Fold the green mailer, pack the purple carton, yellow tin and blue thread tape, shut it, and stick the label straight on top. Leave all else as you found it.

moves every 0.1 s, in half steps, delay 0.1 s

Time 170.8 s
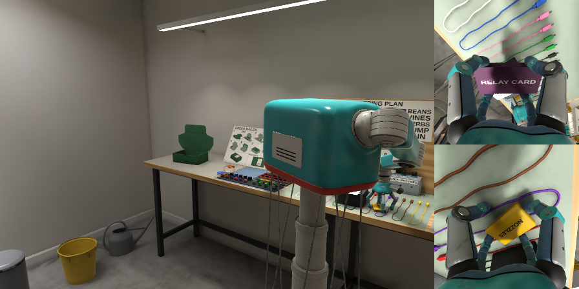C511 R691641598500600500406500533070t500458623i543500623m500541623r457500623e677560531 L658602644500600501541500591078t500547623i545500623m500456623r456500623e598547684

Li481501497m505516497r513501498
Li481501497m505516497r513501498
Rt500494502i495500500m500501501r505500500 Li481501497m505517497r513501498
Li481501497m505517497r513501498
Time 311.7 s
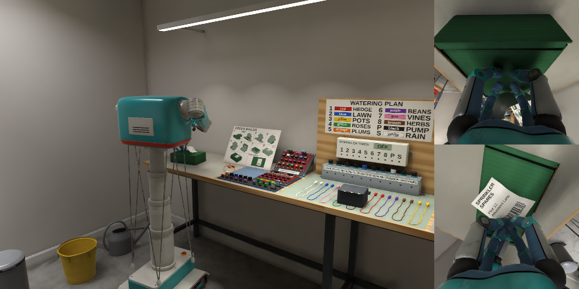C511 R441607842514598512416518450000t500493620i506500620m500506620r494500619e480561781 L433623855537590479480530593021t500517623i518500623m500482623r482500623e344566846

R491500481531512487500 L491478508501488507500
R487506482532512485500 L495484507500480513500t500498499
R488512486531512487500 L497490508502474517500t500493498
R488516489528514486500 L499490511503472519500t500493498
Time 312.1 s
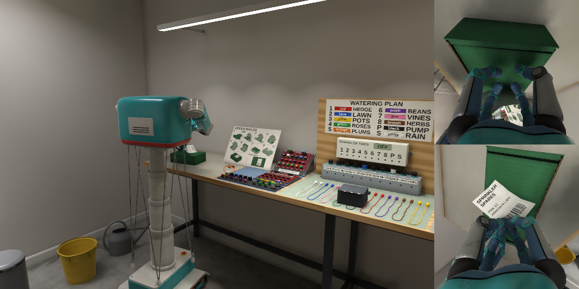C511 R439608840526591533414537464000t500493620i506500620m500506620r494500619e483567778 L431619857533593483468527591031t500526625i519500623m500481623r481500623e343563848

R485520492525512486500 L498492513503470519500
R485522495525510486500 L498492513504468520500
R486524496522508489500 L498490513504468520500
R489524496516504491500 L499490511503470519500t500499500
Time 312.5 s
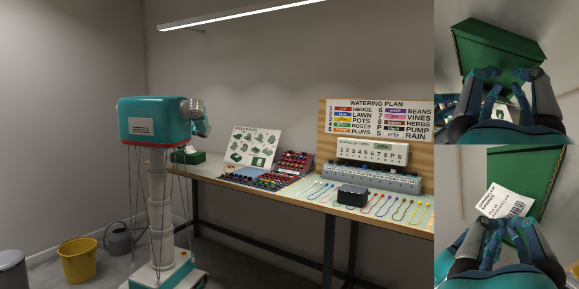C511 R437612839538580547416551481000t500493620i506500620m500506620r494500619e479571776 L430618861521597493444518581026t500520623i519500623m500481623r480500623e348560849

R490522495513502491500t500510493m501475478 L499490511503470519500
R493518495512500492500 L496492511503472519500
R496514495509500495500 L498492510503474516500
R497510497 L499494508503476516500
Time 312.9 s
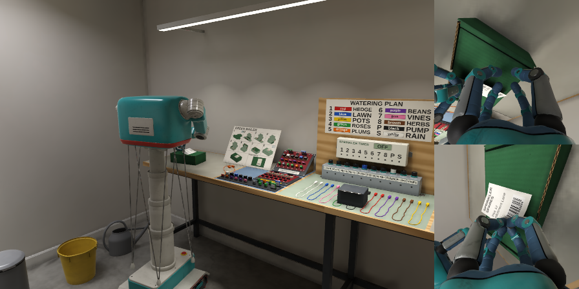C511 R435617839543572554419558487000t500493620i506500620m500506620r494500619e476573774 L429617864508600498426508567025t500520623i519500623m500481623r480500623e354557850

R499504498502500499500 L499492508503482513500
R499500498 L500494506502486509500
Rt500510494m501475478
Rm501475478
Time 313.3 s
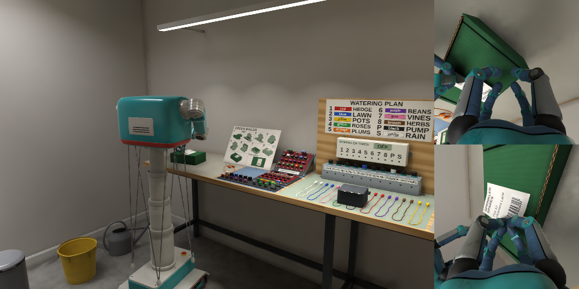C511 R435618838544571555420559488000t500493620i506500620m500506620r494500619e476574774 L429616866500600500417500556025t500520623i519500623m500481623r480500623e358556850

Rm501475477 L499496498500500500500
Rm501475478
Rm501475478 L499498498
R499496498500496500500m501475478 L499498498
R497496497500494500500m501475477
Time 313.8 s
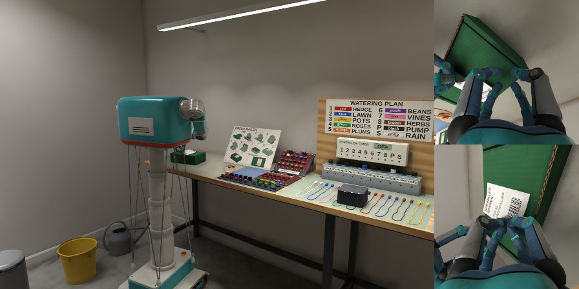C511 R435618838544571555420559488000t500493620i506500620m500506620r494500619e475574774 L429616866500600500417500556025t500520623i519500623m500481623r480500623e358556850

R497498497500492500500m501475477
R499500498500492500500m501475477
R499502498m501475477
R499502498m502475477
